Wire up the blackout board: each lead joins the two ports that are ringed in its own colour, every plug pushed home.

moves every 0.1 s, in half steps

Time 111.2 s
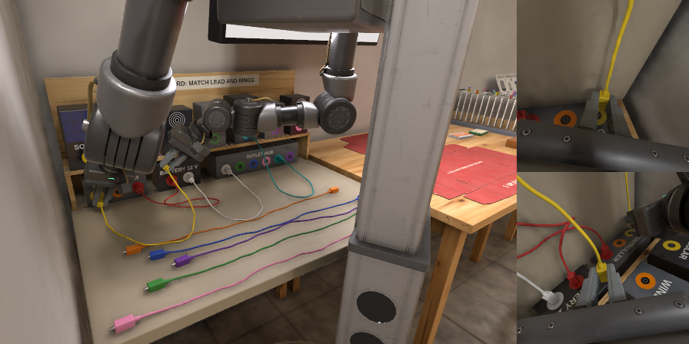C522 R435582459429570504435436459014e551542465 L395601438452586517421466449014e453531363

L484498525
L487498520
L488500518
L487498520
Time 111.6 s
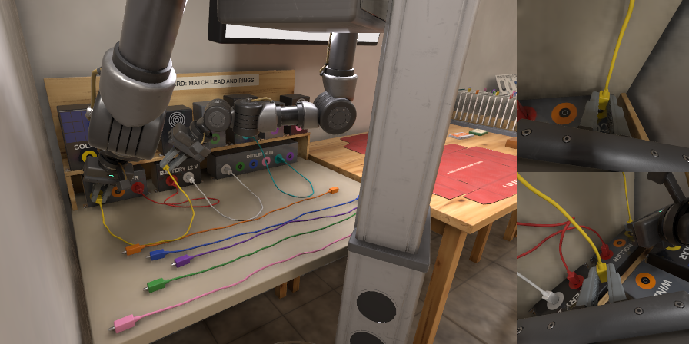C522 R435582459429570504435436459014e551542465 L392601444452586517421466449014e452528369

L486498523
L482500526
L479500529502502501500
L481500530
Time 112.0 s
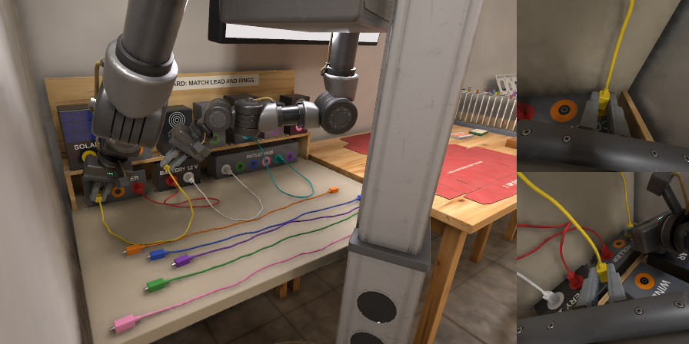C522 R435582459429570504435436459014e551542465 L391601445453587515421466449014e451525374

L481500530
R495504505
L481498530
hold
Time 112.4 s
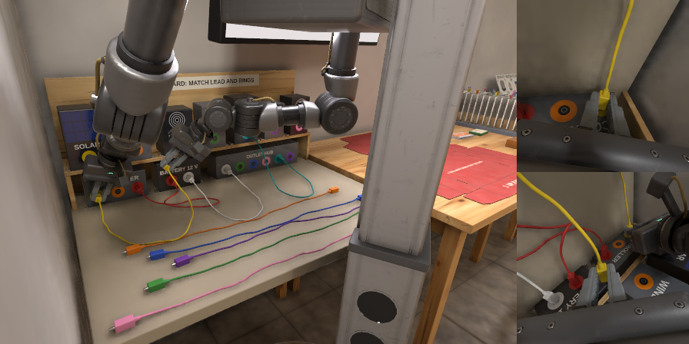C522 R436582458429570504435436459014e551542465 L391601445453587514421465449014e451524375

R496504507
L486498525
L495498512
L497498505
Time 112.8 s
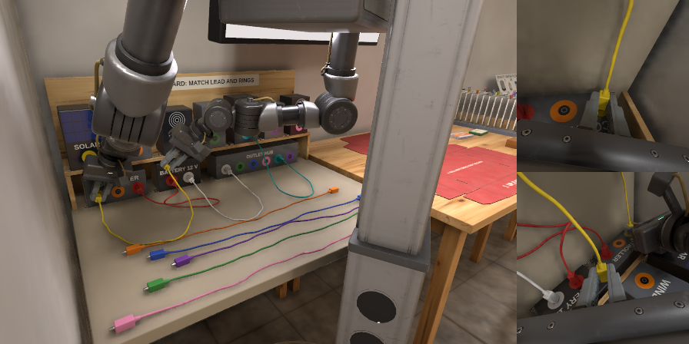C522 R435582459429570504435436459014e552542465 L391601445453587515421465450014e451525374

R498502501 L499498504
L499498504505502503511
L497498505
R498500501500498500500
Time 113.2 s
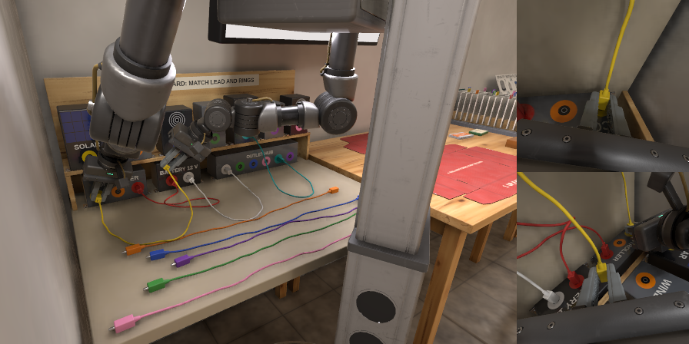C522 R435582459429570504435436459014e552542465 L391601446452586517421466450020e451526372

hold
hold
hold
hold
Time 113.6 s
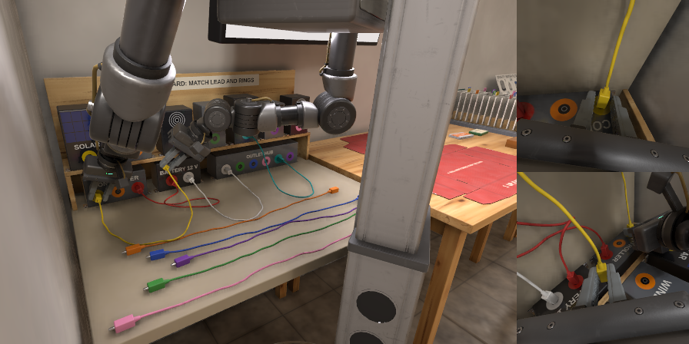C522 R435582459429570503435436459014e551542465 L391601446452586517421466450025e451526372

hold
R501500502 L509490495
L516482491
Re499496519 L514486490
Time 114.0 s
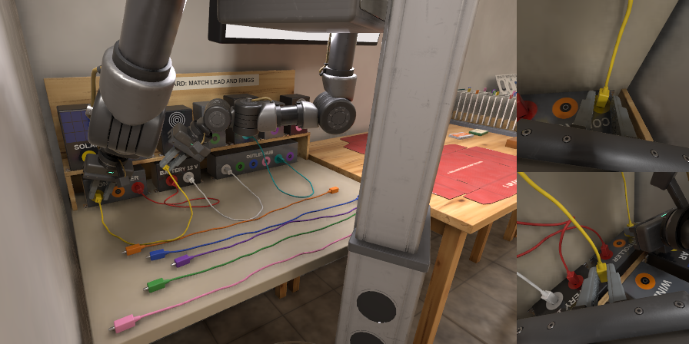C522 R435582459429570503435436458014e551542466 L392599445452586517421466449025e452528369

Re496494537
Re491492544 L501498498
R486498494500502500500e482496524 L513486488499500498500
R472494481e466500497 L529470471500500494500
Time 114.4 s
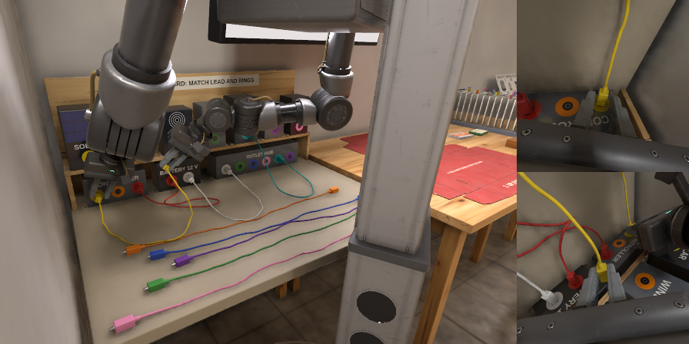C522 R434582459429570503435436459014e550541472 L394597443452586517421466450025e452529366

R457488466503500503500e457502479 L542472443502500485500
R449482458506498507500e451502474 L545484417501500475500
R444478457505498509500e450500477 L544498398502500477500
R445478459505496509500 L543506393504498484500
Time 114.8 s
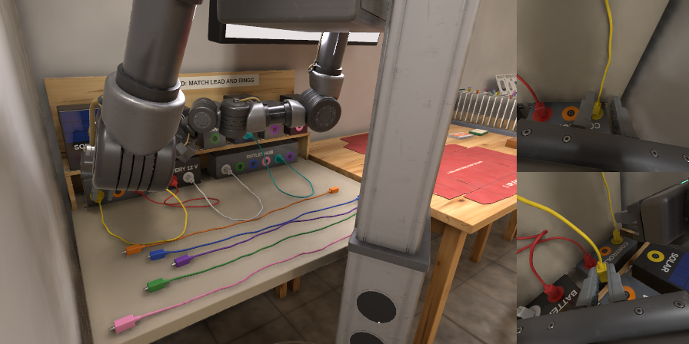C522 R426580452427568505437435457014e540541468 L402593431463591518417476449025e461536351

R444478464503496510500 L541512393507494494500
R442478462502496508500 L543514393511492501500
R444480462501498502500 L553514398516494504500
R442482462498500499500 L564512409519496501500
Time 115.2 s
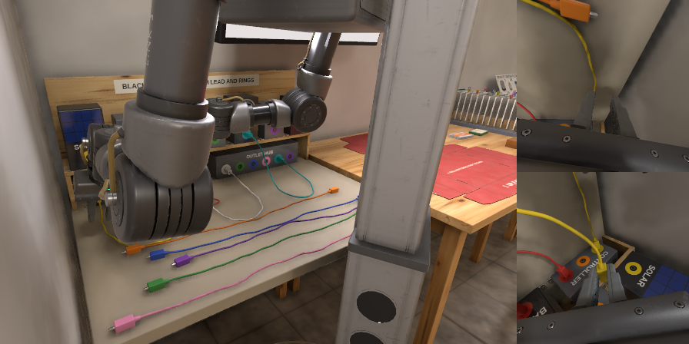C522 R414575445423564504442433454014e529540462 L410595409465591523418482445025e476541330

R442486464496502495500 L574504444520498490500
R443490466495502491500 L581494479519504478500
R449492473495502491500 L572488505515506471500
R457494479495504491500e446480478 L556490514508506471500
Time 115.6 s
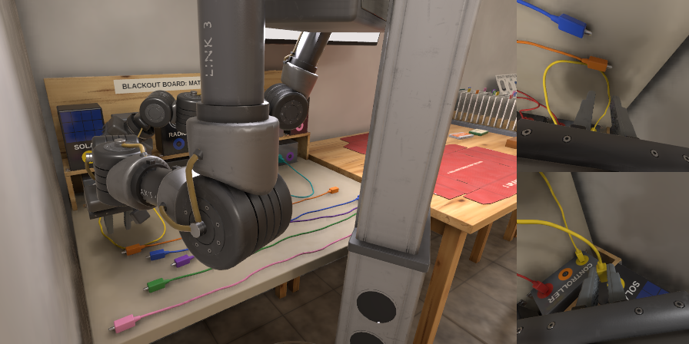C522 R401573437426568503438434457014e516537455 L427595400476590536417500444025e497542330

R473496487496502493500 L535494513505506480500
R488498493
hold
hold
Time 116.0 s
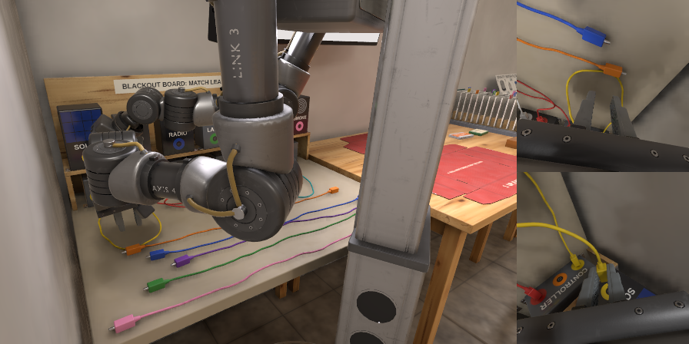C522 R397572435429570503435436459014e511535453 L431594401485591539416509447025e501542341

hold
L501500502
hold
L501500502
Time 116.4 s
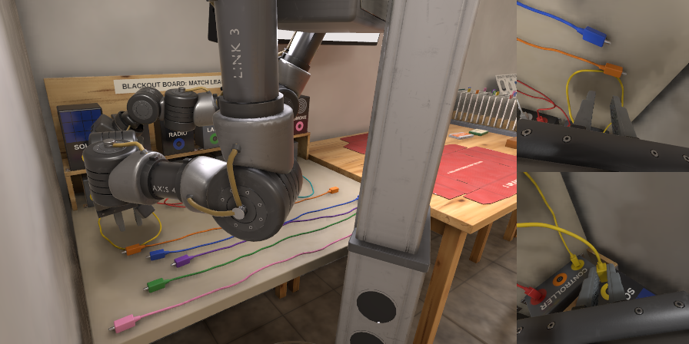C522 R397572435429570503436436459014e511535453 L431594401485591539416509447025e501542341

hold
hold
hold
R493500512
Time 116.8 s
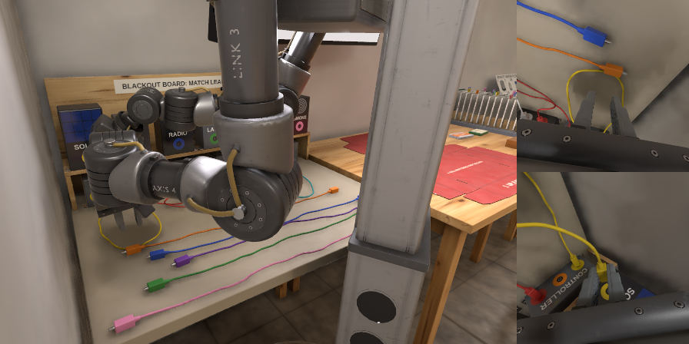C522 R397572435429570503436436459014e511535453 L431594401485591539416509447025e501542341

R484502525
R480500533
R479500531
R482500526
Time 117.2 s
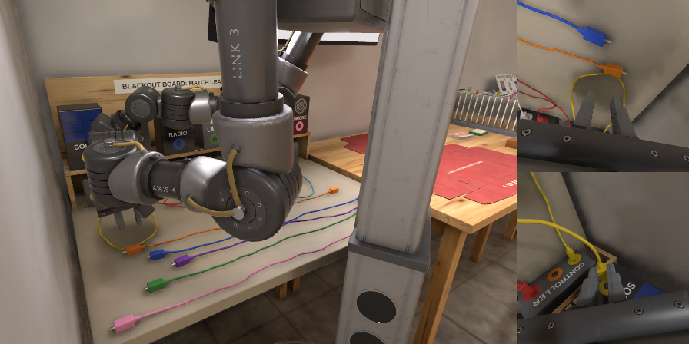C522 R394572440429570503436436459014e509534455 L431594401485591539416509447025e501542341

R487498520 L500500500
R489498520
R487498520
R486500523
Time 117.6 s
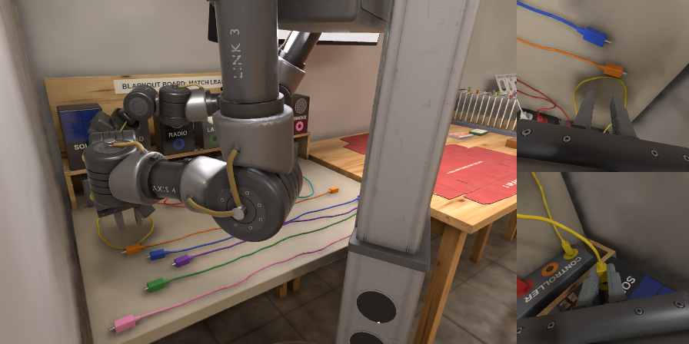C522 R391572444429570502436436458014e507533456 L432594401485591539416509447025e501542341

R484502525501502502500
R481502530
R481502528
R481502530
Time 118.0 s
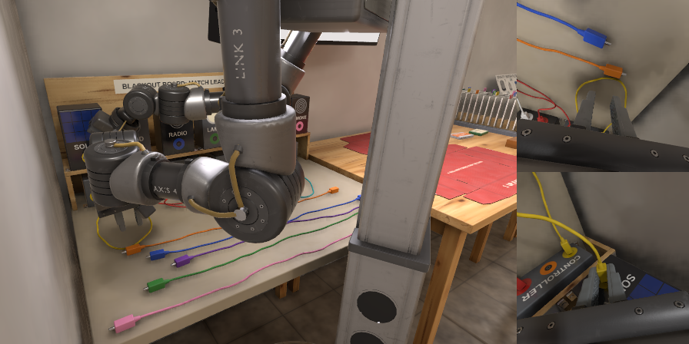C522 R391572445429570501436436458014e506532456 L432594401485591539416509447025e501542341

hold
R481502530 L496504507
hold
hold
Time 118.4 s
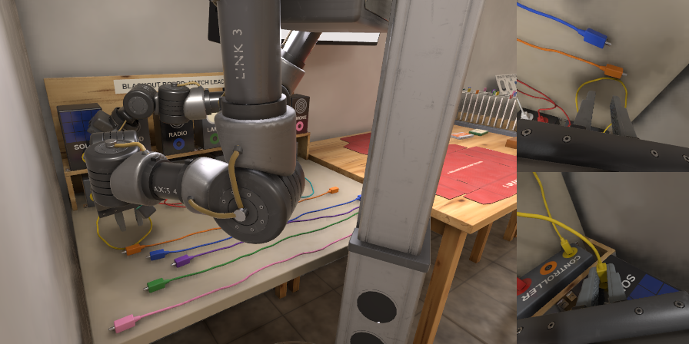C522 R391572445429570501436436458014e506532456 L432594401485591539416509447025e501542341

R490502517
R496502507
R499502504
R499500504501502502511 L498500501
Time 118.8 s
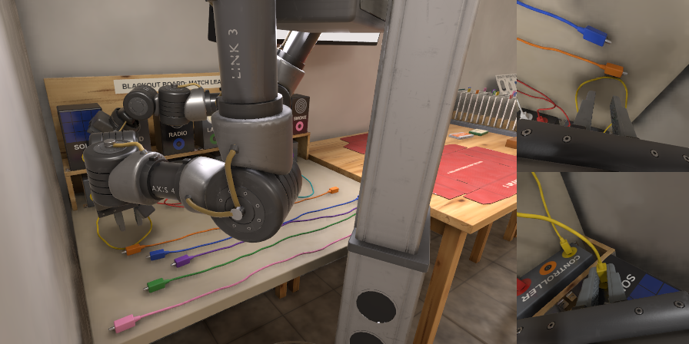C522 R391572445428570502436435458014e507533456 L431594402485591539416509447025e501542341

hold
hold
R498502499
hold
